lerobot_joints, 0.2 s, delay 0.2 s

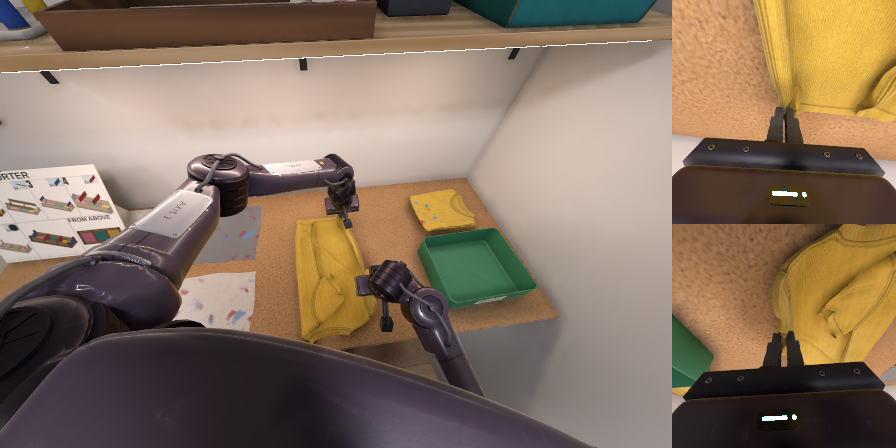R joints -6 10 -32 117 -31 -87 44, 378 -19 86, 29 12 -95, -37 93 0, 7. L joints 74 17 -102 56 -55 -17 149, 641 131 46, 31 5 -95, -35 93 -7, 3. Torso joints 790. Base. Camera 126 19 711, 57 15 -81, 26 -97 0
{"right_j1.pos": -6.4, "right_j2.pos": 10.4, "right_j3.pos": -32.3, "right_j4.pos": 116.9, "right_j5.pos": -31.4, "right_j6.pos": -87.5, "right_j7.pos": 44.4, "right_grip.pos": 7, "left_j1.pos": 74.5, "left_j2.pos": 17.1, "left_j3.pos": -102.4, "left_j4.pos": 56.1, "left_j5.pos": -54.9, "left_j6.pos": -16.9, "left_j7.pos": 149.3, "left_grip.pos": 3, "t1.pos": 789.8, "forward.pos": 0.0, "left.pos": 0.0, "turn_left.pos": 0.0}

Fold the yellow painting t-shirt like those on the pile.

{"right_j1.pos": -2.5, "right_j2.pos": 9.8, "right_j3.pos": -40.1, "right_j4.pos": 116.5, "right_j5.pos": -29.1, "right_j6.pos": -90.9, "right_j7.pos": 49.2, "right_grip.pos": 7, "left_j1.pos": 74.4, "left_j2.pos": 22.9, "left_j3.pos": -101.6, "left_j4.pos": 62.3, "left_j5.pos": -52.2, "left_j6.pos": -17.0, "left_j7.pos": 148.6, "left_grip.pos": 0, "t1.pos": 789.9, "forward.pos": 0.0, "left.pos": 0.0, "turn_left.pos": 0.0}
